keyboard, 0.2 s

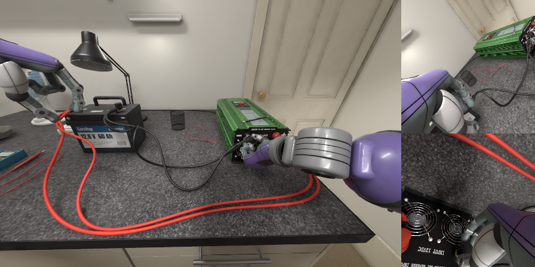R 166 234 372, -3 0 100, -36 93 -1, 23, tips 15 28 124, 24 65 125, 6 66 125, -10 41 60. L -272 87 255, 0 98 20, -42 18 -89, 24, tips 15 -28 124, 24 -66 125, 6 -67 126, -10 -40 66. Base. Head 0 29. Camera 350, 0 48 88, 100 0 0

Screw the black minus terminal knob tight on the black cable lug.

R> d1 i1 l24 x1 thumb 0 1 0 ring 0 0 4 L> x1
